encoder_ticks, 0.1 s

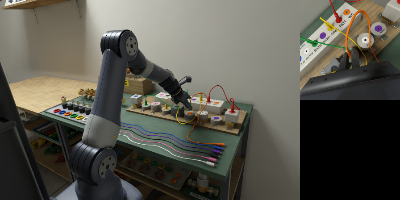R joints 0 35 83 -32 33 53, 646 -67 938, 52 -29 -80, -50 -86 -1, 11. Torso joints 431. Base. Camera -235 -432 1362, 77 53 -37, 54 -84 -8
2050,2450,2987,1680,2426,2652,11,431,0,0,2048

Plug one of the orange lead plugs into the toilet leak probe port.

2042,2442,2977,1689,2445,2646,0,431,0,0,2048
